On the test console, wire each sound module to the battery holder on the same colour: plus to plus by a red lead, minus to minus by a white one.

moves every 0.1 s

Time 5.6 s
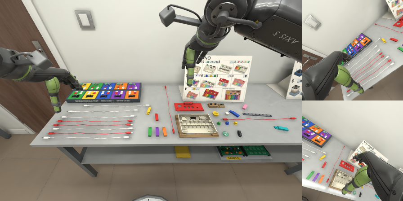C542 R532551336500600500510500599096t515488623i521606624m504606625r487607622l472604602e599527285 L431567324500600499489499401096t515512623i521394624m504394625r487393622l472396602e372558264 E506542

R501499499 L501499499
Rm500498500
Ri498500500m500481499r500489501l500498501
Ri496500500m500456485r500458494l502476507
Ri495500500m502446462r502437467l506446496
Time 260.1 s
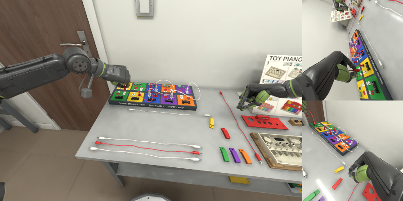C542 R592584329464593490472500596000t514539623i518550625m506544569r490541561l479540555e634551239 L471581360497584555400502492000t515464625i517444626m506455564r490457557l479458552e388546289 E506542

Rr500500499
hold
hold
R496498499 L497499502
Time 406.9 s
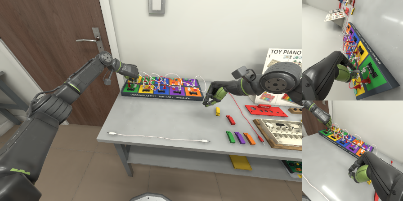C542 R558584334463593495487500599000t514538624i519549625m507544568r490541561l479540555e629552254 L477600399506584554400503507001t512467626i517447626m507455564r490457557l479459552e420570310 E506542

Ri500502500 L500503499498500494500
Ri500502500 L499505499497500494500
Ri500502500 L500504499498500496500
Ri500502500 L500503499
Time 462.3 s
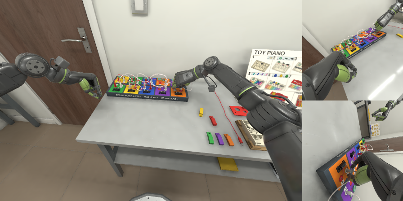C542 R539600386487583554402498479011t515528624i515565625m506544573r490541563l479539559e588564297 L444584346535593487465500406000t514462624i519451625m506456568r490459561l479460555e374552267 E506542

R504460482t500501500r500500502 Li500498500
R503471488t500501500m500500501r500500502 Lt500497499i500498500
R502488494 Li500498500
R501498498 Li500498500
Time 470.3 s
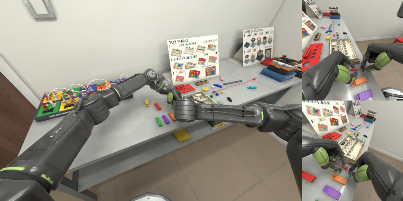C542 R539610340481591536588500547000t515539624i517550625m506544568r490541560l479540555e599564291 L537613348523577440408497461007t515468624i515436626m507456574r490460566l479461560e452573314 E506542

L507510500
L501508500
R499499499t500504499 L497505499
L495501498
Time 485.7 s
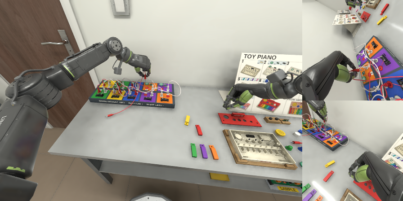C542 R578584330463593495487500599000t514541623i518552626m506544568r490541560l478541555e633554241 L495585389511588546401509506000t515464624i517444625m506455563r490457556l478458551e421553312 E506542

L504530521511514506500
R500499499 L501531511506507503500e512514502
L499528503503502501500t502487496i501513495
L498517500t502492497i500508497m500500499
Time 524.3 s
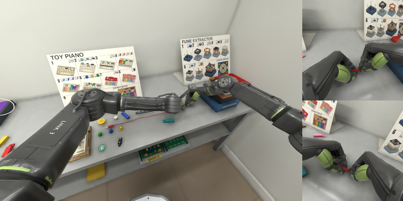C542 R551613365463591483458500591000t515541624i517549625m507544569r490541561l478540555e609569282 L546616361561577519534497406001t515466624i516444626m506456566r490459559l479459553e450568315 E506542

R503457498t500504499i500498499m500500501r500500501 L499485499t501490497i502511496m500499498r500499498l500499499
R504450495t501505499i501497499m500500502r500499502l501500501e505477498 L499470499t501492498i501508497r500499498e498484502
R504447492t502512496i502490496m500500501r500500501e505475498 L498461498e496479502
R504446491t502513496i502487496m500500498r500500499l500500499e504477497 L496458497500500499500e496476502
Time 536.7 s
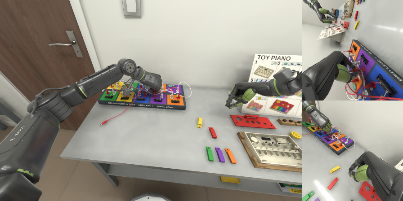C542 R582584332464593492478500598000t514541624i518552626m507544568r490541561l479540555e633556243 L508601375514583554404497528001t516465624i516444626m507455564r490457557l478458552e422568311 E506542

L500506500502500505500
Rt501503499 L500503499
L499501499501500501500
L499501499
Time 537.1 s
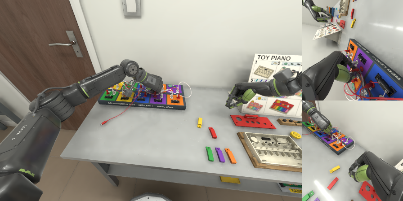C542 R582584332464593492478500598000t514540624i518552626m507544568r490541561l479540555e633556243 L509603375510583555404492528001t516465624i516444626m507455564r490457557l478458552e423567312 E506542

L499501499
L499502499
L499502499
hold
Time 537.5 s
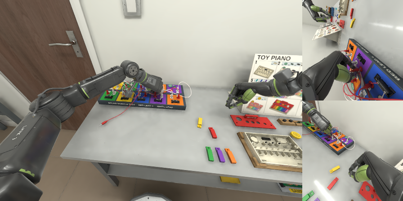C542 R582584332464593492478500598000t514540624i518552626m507544568r490541561l479540555e633556243 L509604375510583556404492528001t516465624i516444626m507455564r490457557l478458552e422568311 E506542

hold
hold
hold
L499500500499496496500t500491497i502510496
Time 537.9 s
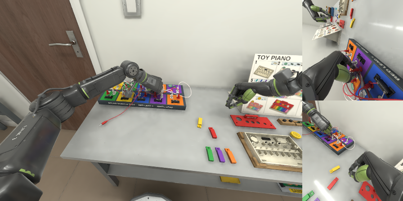C542 R582584332464593492478500598000t514540624i518552626m507544568r490541561l479540555e633556243 L509604375510583556404492528001t516465624i516444626m507455564r490457557l478458552e422568312 E506542

L498501500498493493500t501487496i503515495
L499501499499490495500t501483494i503518493
L499501499500488498500t502480492i503521491m500500499r500500499l500500499
L500502499500486499500t503478491i504523489
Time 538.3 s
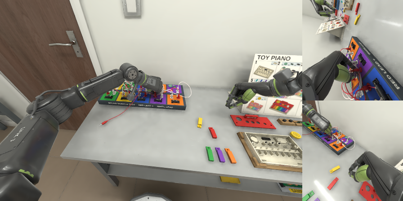C542 R582584332464593492478500598000t514540624i518552626m507544568r490541561l479540555e633556243 L509604375508583556401499515000t514464624i516444626m507455564r490457557l478458552e420569311 E506542

L499502500500487500500t504476490i505526487
L498502500500492500500t504475490i503527486
L498502500500497500500i504527487
Lt505475489i505526487
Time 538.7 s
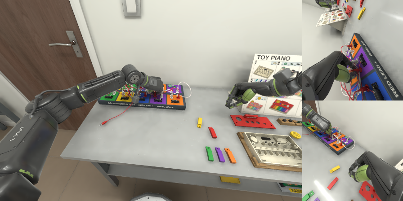C542 R582584332464593492478500598000t514540624i518552626m507544568r490541561l479540555e633556243 L509604375501583556400500503000t514464624i516445626m507455563r490457556l478458551e420569311 E506542

hold
L498502499500499501500
L498503499500495501500
L499504499499491500500
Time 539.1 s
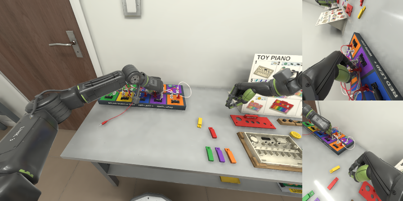C542 R582584332464593492478500598000t514540624i518552626m507544568r490541561l479540555e633556243 L508604375499582557400499500000t514463624i516444626m507455563r490457556l478458551e420568311 E506542

L499505499499490500500
L499503499500490501500
L498503499500493501500
hold
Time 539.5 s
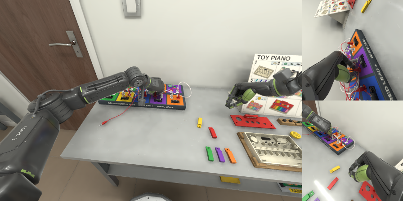C542 R582584332464593492478500598000t514540624i518552626m507544568r490541561l479540555e633556243 L508605375492583556401499487000t515463624i516444626m507455563r490457556l478458551e421569311 E506542

hold
L497503500500505500500t505475489i506528486
L497503501500511500500t505474488i506529485
L496504501499515501500t505473488e495498498
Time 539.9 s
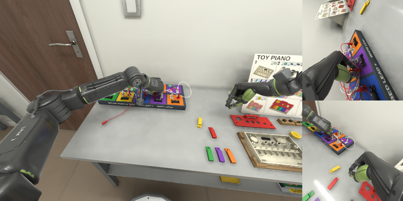C542 R582584332464593492478500598000t514540624i518552626m507544568r490541561l479540555e633556243 L508605375496582557400500494000t515463624i516444626m507455563r490457556l478458551e420569311 E506542

L496505500499516501500e497499499
L495505500500516501500
L495505500500515500500
L496505500499510500500
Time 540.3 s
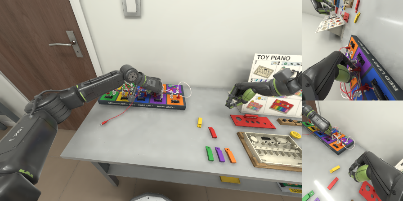C542 R582584332464593492478500598000t514540624i518552626m507544568r490541561l479540555e633556243 L508605375509582556401499517000t515463624i516444626m507455563r490457556l478458551e419569311 E506542

hold
hold
L497505500500500501500
hold
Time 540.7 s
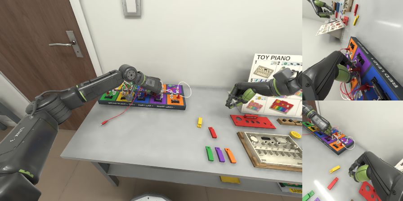C542 R582584332464593492478500598000t514540624i518552626m507544568r490541561l479540555e633556243 L508605375511582555402500521000t514463624i516444626m507455563r490457556l478458551e420569311 E506542

L497505500500501501500t505472487i506531483
L496507500499507501500t506470486i507533482
L495510501499513501500
L494512502500516501500i507532482
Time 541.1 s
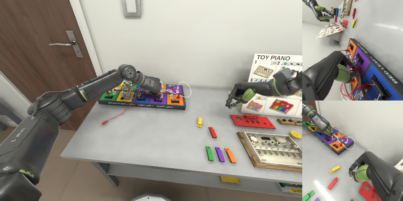C542 R582584332464593492478500598000t514540624i518552626m507544568r490541561l479540555e633556244 L508606376517582554405500530000t514463624i516444626m507455563r490457556l478458551e420571311 E506542

L493514502500516501500
L494513501499510501500
L495513501499504502500t505470485i507533481
hold
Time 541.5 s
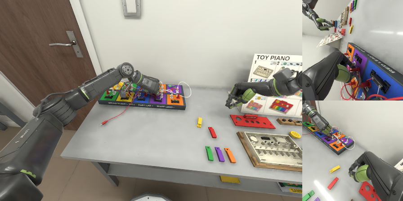C542 R582584332464593492478500598000t514540624i518552626m507544568r490541561l479540555e633556244 L508607376525582552410500544000t513462623i516443626m507455563r490457556l478458551e422573311 E506542

Rt501502499
Lt507473487
Ri500498499
hold
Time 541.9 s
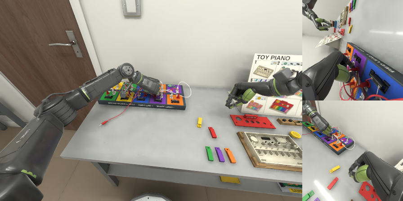C542 R581584332464593492478500598000t514540623i518551625m507544568r490541561l479540555e632556244 L508607376525582551410500544000t512460622i516444626m507455563r490457556l478458551e423573311 E506542

Lt507472487i507534482
L494509500499501502500
L493511501499503502500
Rt501503499 L494512501499505501500
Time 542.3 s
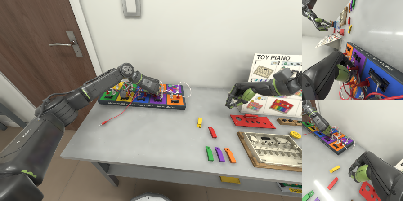C542 R581584332464593492478500598000t514540623i518552625m507544568r490541561l479540555e632556243 L508608376526582551411500546000t511455621i516444626m507455563r490457556l478458551e424573311 E506542

L492511498499506501500i507535481
hold
hold
L494508498499501503500
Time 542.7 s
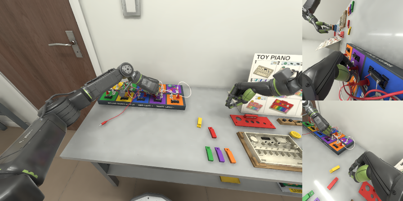C542 R581584332464593492478500598000t514540623i518552625m507544568r490541561l479540555e632556243 L508608376530582550414501550000t511454621i516445626m507455563r490457556l478458551e424574311 E506542

L496505498t507482492i506528486m500500501r500500501l500500501
L497501498t505498499i502511495m500500502r500500503l501501503
Ri500497499 L497496497t504512503i499494499m500503507r500502508l501502507e499493501
L494485491t504516503i499490500m500501506r500502505l501501504
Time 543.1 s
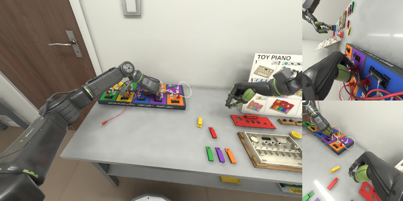C542 R581584332464593492478500598000t514540623i517552625m507544568r490541561l479540555e632556243 L508608376528583549414499551000t512458622i516444625m507456566r490458560l478460554e426572312 E506542

L491473484t504516503i499490500m500500506r500501503
Ri501497499 L489461481t501508501i499493500m500500503r500500502l500500502
L491461482t500502500i500498500m499500502l500500502
L495474489t499499500i500501500m499500502r500500502
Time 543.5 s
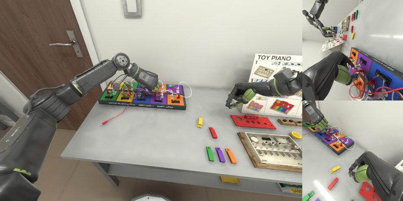C542 R582584332464593492478500598000t514540623i518552625m507544568r490541561l479540555e633556243 L505594370528583549414499551012t516472624i515433625m507457572r490459564l478460558e419567310 E506542

Lm500500502r500500502l500500501
Lm500500502
L499499500
R495499499500499500500 L497498499499498499500t500495500i500505500l501501501
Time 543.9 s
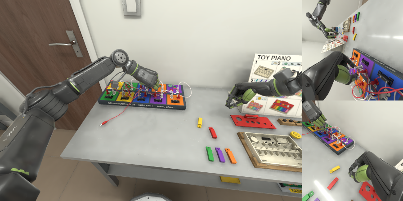C542 R582584332464593492478500598000t514540623i518552625m507544568r490541561l479540555e633556243 L504593369528583549414499551011t515471625i515435625m506457574r490459566l478460559e418566310 E506542

R475501500499497501500t500499500i499501500m500500501r500500501l500500501 L487495495495489495500
R454503500498495503500t500492500i499509501m500500504r500499503l500500502 L477491492491479491500t500495500i500505500e468501485
R442504500498494503500t500487501i498514501m500500506r500498503l500500503 L471489491489474489500t500495500i501505500e461497480
R441505500498493503500r500499503l500500502e490501530 L471489490488473489500t500495500i501505500
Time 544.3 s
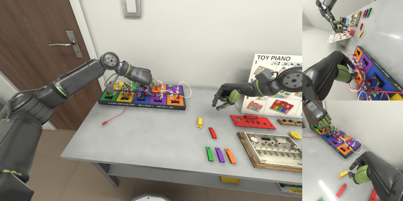C542 R566586332461591487472501596003t514533623i517560626m507544572r491540563l479540557e631557251 L496590367524585546404513526002t515465625i516441626m506457574r490459566l479461560e407566305 E506542

R442506500498493503500t500494501l500500502e488499532 L472490490488473489500t500495500i501505500
R443505501498493503500t500499500r500500502 L473489490488473489500t500495500i500505500
R443505500498494503500i499501500r500501501l500499501 L472490490488473489500t500495500i500505500
R443506500498494504500r500501501 L471490490488473489500t500496499i500504499r500500499l500500499
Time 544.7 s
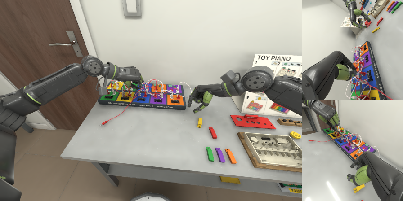C542 R541588332459589480462504592012t514528624i516566626m507544574r491540565l478540559e624557265 L484586363520589540406529484000t515460625i516446626m506457574r490459566l479461560e393563295 E506542

R443506500499494504500 L472490490488473489500t500494498i501506498m500500497r500500497l500500498
R443505500499493503500t501501500e473502535 L472490490488473489500i501506498l500500497
R443505500498493503500e469501535 L473493488488473489500m500500497r500500497
R443505501498494503500e467504533 L473497486488473489500m500500497r500500497l501499498
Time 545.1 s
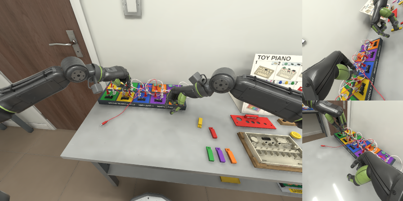C542 R517591332457586473453504588011t515529624i515566626m507544574r491540566l478539559e613558281 L472582358520592532426536444000t515459624i516447626m506456571r490459563l479461557e384561285 E506542

R443506500498494504500e464506531 L473501483488473489500r500499498
R444506500498494504500 L474506479488473489500l500499499
R444506500498494503500 L475511476488472489500m500500499
R444505500499493503500 L475515474488472489500i501505498r500500499l500500499
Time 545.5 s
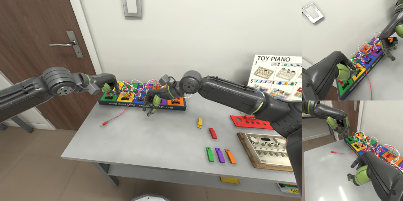C542 R492595332456583466444505583011t515529624i515566626m507544574r491540566l478539559e596562294 L461586350524594525461533414000t515459624i516448626m506456569r490459561l479460555e377561273 E506542

R444505499499493504500 L475516472488473489500
R444505499498494504500e453506518 L476518471488473490500t500496498
R444505500498494503500 L476519471488473490500i501504499
R445506500499494503500 L476519471488473489500
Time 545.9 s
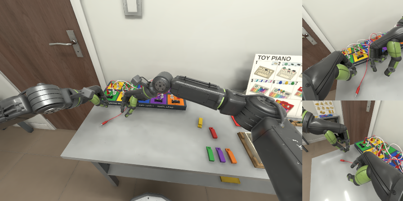C542 R468596332457580458436505576011t515529624i515566626m507544574r491540566l478539559e575564302 L450592338530593520503520402000t515459624i517447626m506456568r490459561l479460555e372559262 E506542

R446508500499494504500 L475520471488473489500
R450513500498495504500e449509503 L477525471488474490500
R466523500499496502500e463506500 L484533479491481493500
R485531500e481511498 L491537489495490496500
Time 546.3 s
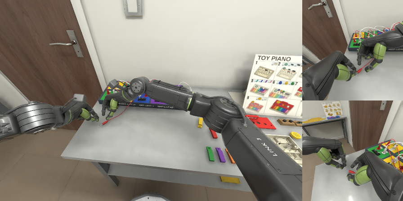C542 R448603332457577452429504570011t515529624i515566626m507544574r491540566l478539559e555569304 L441604327536592518539502408000t515459624i517447626m506456568r490459561l479460555e370557252 E506542

R497522501e493511498 L498525495498496499500
R501508500e499505499
L501499499500500500500
Lt500496499
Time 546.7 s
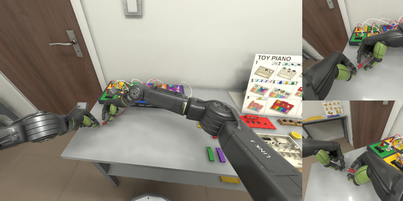C542 R446609332457577453429504571011t515529624i515566626m507544574r491540566l478539559e553572303 L440610326537591517542500409000t515459624i517448626m506456568r490459561l479460555e369558251 E506542

hold
hold
hold
R502498500 L502498500
L503498500
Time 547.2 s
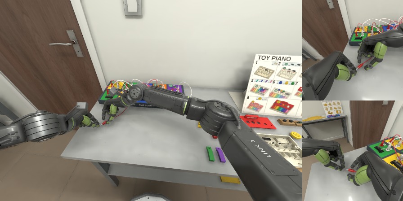C542 R447608332457577453429504571011t515529624i515566626m507544574r491540566l478539559e554571303 L440610326537591517542500409000t515459624i517448626m506456568r490459561l479460555e369558251 E506542

R502499499 Li500503499
hold
R501499499
hold
R499501500 L501501501t500497499
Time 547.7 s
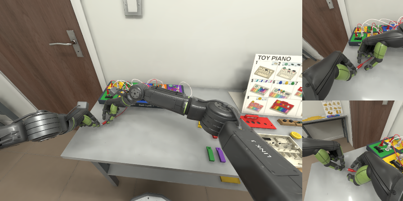C542 R447608332457577453429504571011t515529624i515566626m507544574r491540566l478539559e554571303 L440610326537591517542500409000t515459624i517447626m506456568r490459561l479460555e369558252 E506542

R496504502 L502505506i501503499
R494507503 L503508508
R496507503500501501500 L502508507
R498506501 L502506504500501500500t500497498
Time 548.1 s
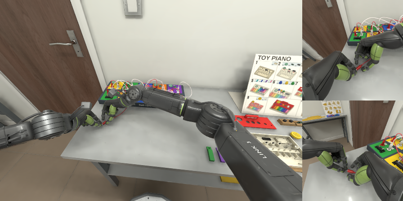C542 R445611333456577453430504571011t515529624i515566626m507544574r491540566l478539559e551573303 L441613329537591517542500409000t515459624i517447626m506456568r490459561l479460555e370560255 E506542

R500505500 L501505502
R500504499 L501505500
R501505499 L501505499
R501504499 L501504499t500496499i500503499
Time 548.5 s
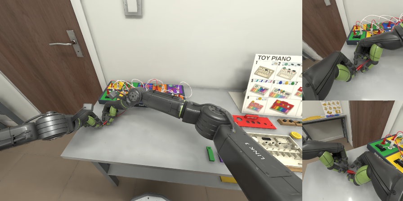C542 R444614334456576453430503571011t515529624i515566626m507544574r491540566l478539559e551575302 L441616330537591517542500409000t515459623i517448626m506456568r490459561l479460555e370561255 E506542

Ri500500499 Li500504499
hold
Lt500496500
Ri499499500
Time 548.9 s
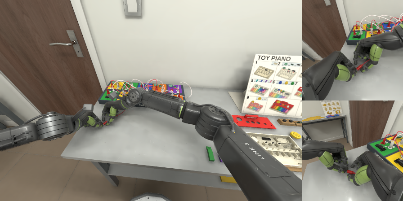C542 R444614334455576454430503571011t515529624i516566625m507544574r491540566l478539559e550575302 L441616330537591517541500409000t515459624i517448626m506456568r490459561l479460555e370561256 E506542

Ri499498500
Lt500495499i500505498
Rt500504500i500496500 Li501505498
R502501500 Lt500496499
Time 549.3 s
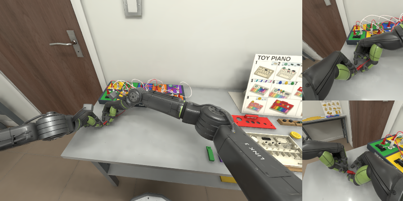C542 R444614334455576454430502571009t515530624i515565626m507544574r491540566l478539559e550575303 L441616330537591517541500409000t515457624i517448625m506456568r490459561l479460555e370561256 E506542

Ri501496500
Rt500503500i501496500
R502500500t499503500i500496500
Rt500503500i500496500
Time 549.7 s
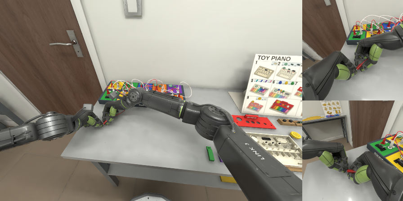C542 R445614334456577453430503571003t515534624i516560626m507544574r491540566l478539559e550575302 L441616330537591517541500409000t515458624i517447626m506456568r490459561l479460555e370561256 E506542

R501500500t500504500i500495500
Rt500504500i501495500
Rt500503500i500496499
Rt500507498i501491497m500500498r500500498l501500499
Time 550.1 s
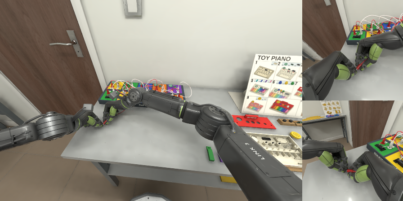C542 R445614334456577453430503571001t515535625i516558627m507544574r491540566l478539559e550575303 L441616330537591517542500409000t515458624i517447626m506456568r490459561l479460555e370561256 E506542

Rt501512496i502487495m500500497r500500497l501500497
Rt501513495i502486494m500500497
Rt501514495i502485494m500500497r500500497l501500497 L499499500t500494498i501508498
R501498500t501515495i503485494m500500497r499500497 L491488501t501490497i502512496m500500499
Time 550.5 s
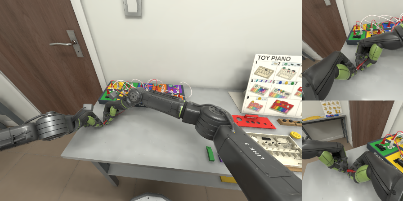C542 R445614334456577453430503571000t515536624i516556625m507544571r491540563l479539556e550575302 L441616330537591517541500409000t515458624i517447626m506456568r490459561l479460555e370561255 E506542

R501494500i503485494m500500497l500500498 L481475504500501500500t501489496i502513495r500499499l500499499
R501480499t501515494m500500497r500500497l500500498 L476466510500507501500t502488496i502513495m500499498r500499498
R501466499501500500500t502510496i501489496m500500497l500500498e501478505 L474462517500514501500t502486495i502514495m500499498r500499498l500499498
R506459503503498499500t502506498i500493498m500500497r500501497l500501498e503473505 L473458525501519501500t502485494i502515494m500499498r500499498
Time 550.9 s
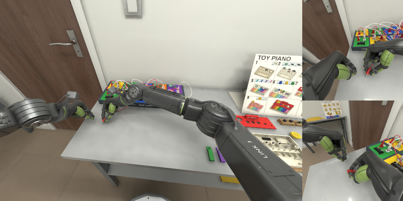C542 R445607334456577454430503571000t514536624i517556625m507544567r490540559l479539553e551571303 L431604334538592512532499405000t515457624i518448626m506456566r490458559l478459553e369556247 E506542

R515462508505496498500m500500497e506470505 L472455530501523501500i501516493m500500498r500499498l500500498
R530472518512493496500t502508498m500501498l500501499e516474503 L472455532501525502500t501487495i500515494
R544482526518489494500r500502499l500501499e520485502 L476459528501523502500t502488496i501513495m500500497r499499498l500499498
R552488530520487492500 L487475516501514501500t501497499i501504499
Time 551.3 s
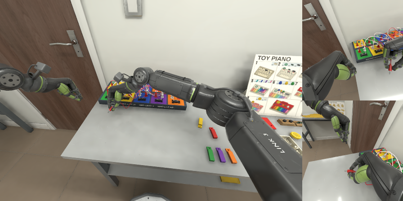C542 R457595341465586463423496564001t515535624i516556626m507545564r490541557l478541552e558561304 L419586347538593500500500400000t514457624i516448626m506455564r490457557l478459551e370556253 E506542

R553490530521487492500 Lm500500501r500501501l501500501
R553491529521487493500t502507498 L501498498500501500500i501504499m500501504r500502503l501501503
R552491529521487493500 Lt501497498m500501505r500502504l501502503
R552492530521487492500l500500501e520494497 Ll500501503
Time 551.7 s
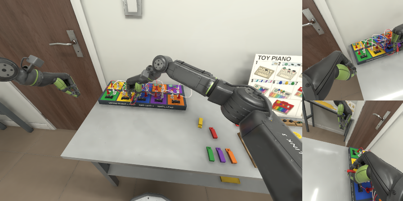C542 R480592356480597487412488546001t515535624i516556626m507545564r490543557l478541551e569559304 L418584348538593498495500400000t514459624i517448626m506456566r490459559l479459553e370557255 E506542

R553492530521487492500e520492497 Lt501496498m500500502
R553492530522487492500
R553493529522487492500 Ll501500500
R553493529521487492500 Lt501496499
